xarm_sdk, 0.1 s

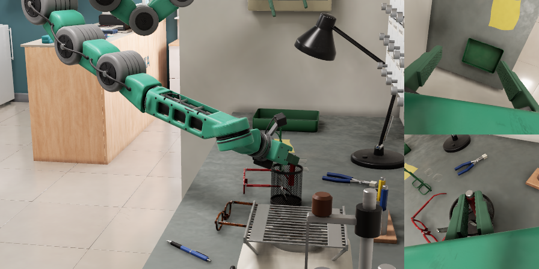R 697 -378 113, 57 69 -45, 77 -64 0, 13. L 639 376 442, 27 -27 -92, -96 -4 -27, 104. Camera 741 -1937 608, -17 95 -27, 98 18 -1
right.set_servo_cartesian([697.0, -377.7, 113.5, -179.8, -63.1, 50.1])
right.set_gripper_position(110)
left.set_servo_cartesian([639.1, 376.3, 441.8, -163.8, -15.8, -91.9])
left.set_gripper_position(850)

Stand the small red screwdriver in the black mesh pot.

right.set_servo_cartesian([697.0, -377.7, 100.5, -179.9, -62.9, 50.1])
right.set_gripper_position(0)
